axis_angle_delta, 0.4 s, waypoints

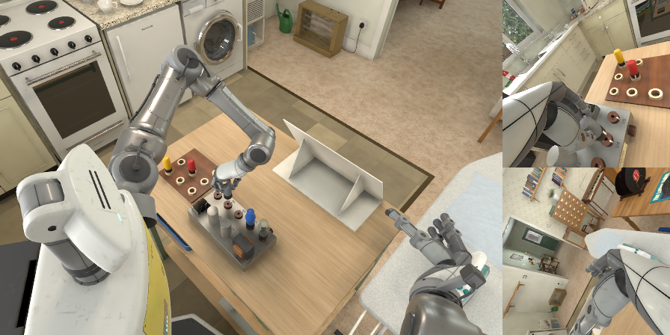R 617 -39 604, 5 99 -10, 89 -9 -44, 104, tips 9 -10 133, 25 112 135, 7 113 135, -11 113 131. L 336 431 160, 0 0 -100, 99 -16 0, 20, tips 16 -34 134, 27 -70 135, 6 -70 135, -11 -47 60. Camera 250 -283 1116, 15 63 -76, 98 -22 1

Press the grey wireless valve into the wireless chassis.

right position: 0.0 0.0 0.0
left position: 2.4 -5.0 0.0; rotation: 0.00 0.00 -1.00 14.9; gripper: 0.5; thumb: 0.3 -3.6 -1.6; index: -0.4 1.9 -0.7; middle: 0.0 1.9 -0.9; ring: 0.0 0.1 0.0
